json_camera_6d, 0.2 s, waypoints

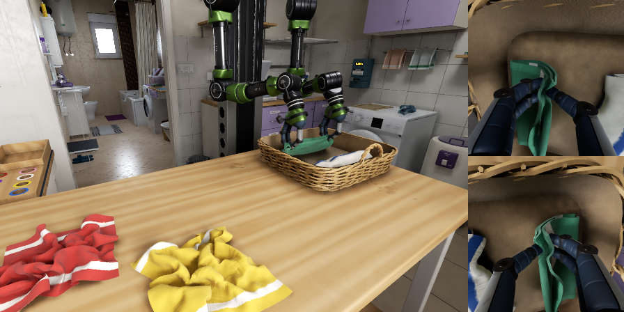R 221 -43 956, -8 87 49, -49 -47 74, 2, tips 0 -9 145, 12 10 147, -12 10 147. L 411 -82 1056, -9 87 49, 49 47 -74, 0, tips 0 7 144, 12 -10 146, -12 -10 146. Base. Camera 1263, 0 -93 -36
{"right": {"position": [0.221, -0.043, 0.956], "rotation": [-0.869, 0.180, -0.462, -0.488, -0.468, 0.736], "gripper": 0.002, "thumb": [0.000, -0.009, 0.145], "index": [0.012, 0.010, 0.147], "middle": [-0.012, 0.010, 0.147]}, "left": {"position": [0.411, -0.082, 1.056], "rotation": [0.868, -0.179, 0.463, 0.489, 0.468, -0.736], "gripper": 0.000, "thumb": [0.000, 0.007, 0.144], "index": [0.012, -0.010, 0.146], "middle": [-0.012, -0.010, 0.146]}, "base": [0.000, 0.000, 0.000]}

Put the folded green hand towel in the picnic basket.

{"right": {"position": [0.229, -0.015, 0.953], "rotation": [-0.869, 0.178, -0.461, -0.491, -0.427, 0.759], "gripper": 0.000, "thumb": [0.000, 0.019, 0.127], "index": [0.012, -0.014, 0.134], "middle": [-0.012, -0.014, 0.134]}, "left": {"position": [0.419, -0.053, 1.053], "rotation": [0.869, -0.181, 0.461, 0.492, 0.425, -0.760], "gripper": 0.000, "thumb": [0.000, -0.019, 0.128], "index": [0.012, 0.014, 0.134], "middle": [-0.012, 0.012, 0.135]}, "base": [0.000, -0.001, 0.000]}
